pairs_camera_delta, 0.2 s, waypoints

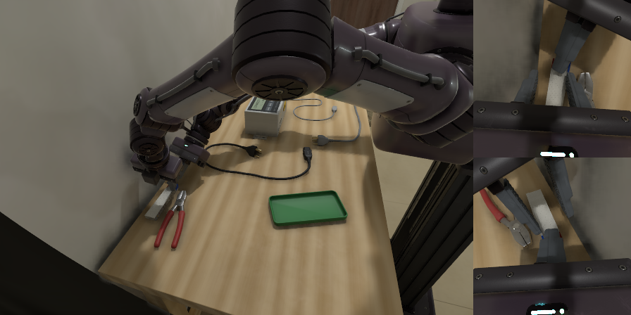R -180 69 713, -46 88 -14, -80 -34 49, 0. L -197 71 686, -7 55 83, 95 28 -10, 40. Base. Camera 1312, -6 -78 -62

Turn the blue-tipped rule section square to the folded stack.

R: position x=+2 y=+12 z=+11 rotation rx=+1.4 ry=+1.0 rz=-1.5 grip=+1 | L: position x=+5 y=+8 z=-1 rotation rx=-0.9 ry=+2.7 rz=-2.1 grip=-12 | base forward=+0 left=+0 turn_left=+0.0
